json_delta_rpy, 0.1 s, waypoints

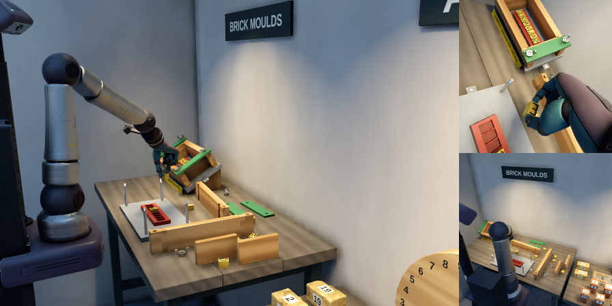R 446 254 149, 0 0 -100, 83 55 0, 13, tips 15 28 124, 15 66 125, 7 45 63, -10 42 56, -22 42 51. Base. Camera -68 -1269 575, 45 87 -22, 89 -46 -2

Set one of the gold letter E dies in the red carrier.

{"arm": {"position": {"x": -28.4, "y": -10.2, "z": 9.3}, "rotation": {"roll": -0.1, "pitch": 0.0, "yaw": -14.5}, "grip": 0.00, "thumb": {"thumb_x": 1.4, "thumb_y": 9.6, "thumb_z": -2.6}, "index": {"index_x": 1.4, "index_y": -9.0, "index_z": -2.8}, "middle": {"middle_x": 0.0, "middle_y": -0.8, "middle_z": -0.3}, "ring": {"ring_x": -0.2, "ring_y": 0.3, "ring_z": -0.4}, "little": {"little_x": 0.6, "little_y": -0.5, "little_z": 0.4}}, "base": {"forward": 0.1, "left": 0.9, "turn_left": 0.0}}
